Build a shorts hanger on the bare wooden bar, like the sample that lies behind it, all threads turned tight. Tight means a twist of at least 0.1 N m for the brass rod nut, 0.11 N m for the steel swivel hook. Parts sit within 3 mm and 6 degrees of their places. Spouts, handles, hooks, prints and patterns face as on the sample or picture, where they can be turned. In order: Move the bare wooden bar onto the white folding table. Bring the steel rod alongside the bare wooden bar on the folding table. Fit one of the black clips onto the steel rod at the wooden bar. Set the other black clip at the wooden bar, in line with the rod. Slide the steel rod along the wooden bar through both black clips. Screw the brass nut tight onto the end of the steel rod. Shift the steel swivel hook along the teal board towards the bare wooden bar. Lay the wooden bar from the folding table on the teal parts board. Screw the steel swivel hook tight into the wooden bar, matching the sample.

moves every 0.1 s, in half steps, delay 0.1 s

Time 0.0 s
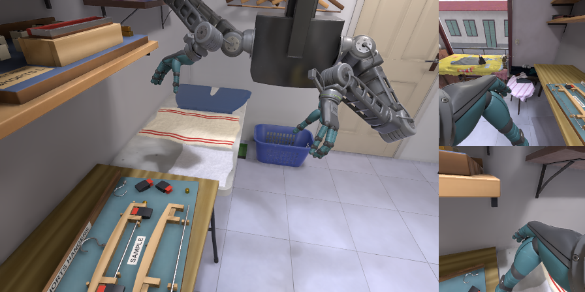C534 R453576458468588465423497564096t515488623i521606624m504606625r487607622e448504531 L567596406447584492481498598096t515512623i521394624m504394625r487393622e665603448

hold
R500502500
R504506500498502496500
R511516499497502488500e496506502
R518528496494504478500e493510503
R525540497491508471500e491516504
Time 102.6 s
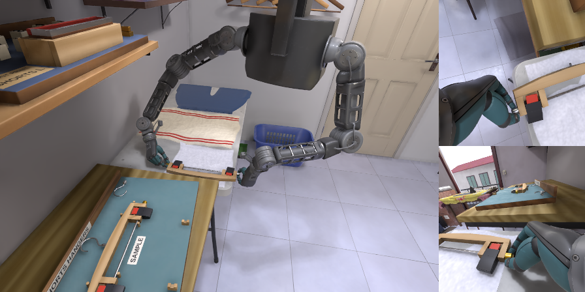C534 R442684482566574488482500402003t515534625i516560626m507545563r490543556e447592570 L529686469470555578509421560004t515468625i516442625m507456563r490458556e635629465

L501492511415500512500e527500534
L500496513418500513500e518504549
L500496515418500513500e510506550
L502498514417500511500e500508548
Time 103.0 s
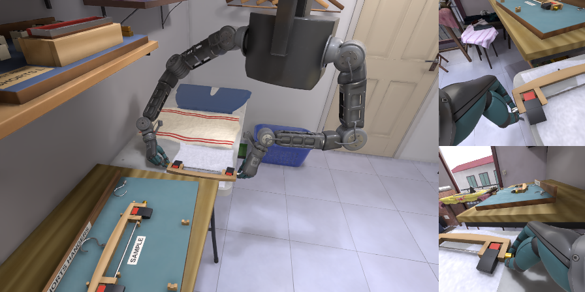C534 R441684482566574488482500402003t515534625i516560626m507545563r490543556e447592570 L529685469462588528515476596004t516467624i516441626m507455562r490457556e643629474

L501502513417500511500e488508541
L500504513413500511500e474508534
L501506513407500514500e458512528
L502508514403500514500e440514523
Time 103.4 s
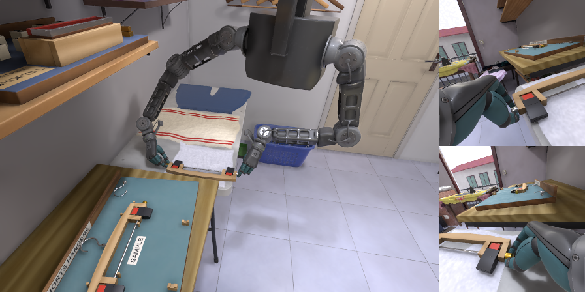C534 R441684482566574488482500402003t515534625i516560626m507545563r490543556e447592570 L529685470455586475515535592004t516467624i516441626m507455562r490457556e638631481

L501510513407500514500e423514520
L500510509414500513500
L499510507424500513500t500490497i502513495
L500508504438500509500
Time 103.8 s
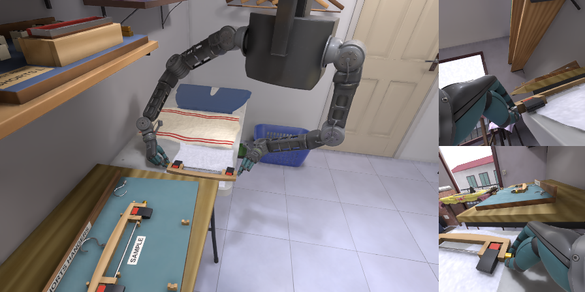C534 R441684482566574488482500402003t515534625i516560626m507545563r490543556e447592570 L530686471449550430510584553004t516467624i515440626m507455562r490457556e622633485

L499504503465500505500
L499502498
hold
hold
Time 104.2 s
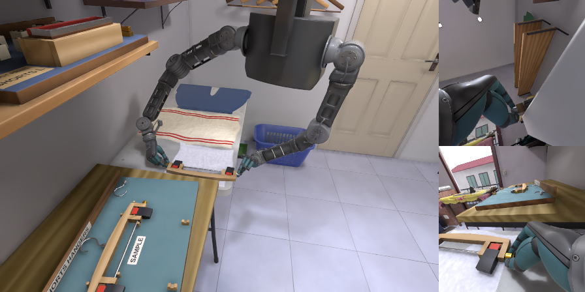C534 R441684482566574488482500402003t515534625i516560626m507545563r490543556e447592570 L529686471447532421506594534004t515468624i516441625m507455562r490457556e615632487

Lt500492498i501508498
Lt500498499i500502499
Lt500501500i500499500
Lt500503500i500497500
